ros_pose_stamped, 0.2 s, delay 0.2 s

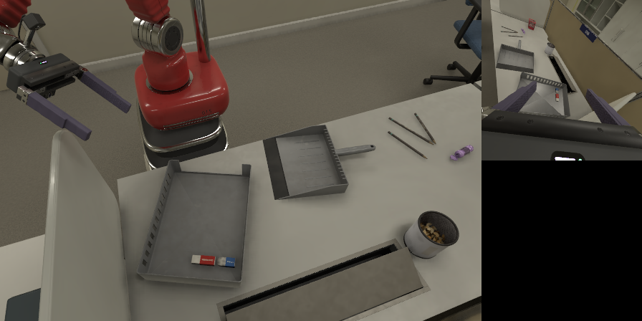R 476 -159 358, 62 63 -48, 79 -51 36, 128. Camera 992 -29 791, -58 18 -79, 32 95 -2
pose: {position: {x: 0.4761, y: -0.1592, z: 0.3585}, orientation: {x: -0.707, y: -0.488, z: -0.503, w: 0.095}}
gripper: {position: 0.1280}

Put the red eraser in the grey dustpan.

pose: {position: {x: 0.4909, y: -0.1424, z: 0.3487}, orientation: {x: -0.718, y: -0.492, z: -0.483, w: 0.096}}
gripper: {position: 0.0880}
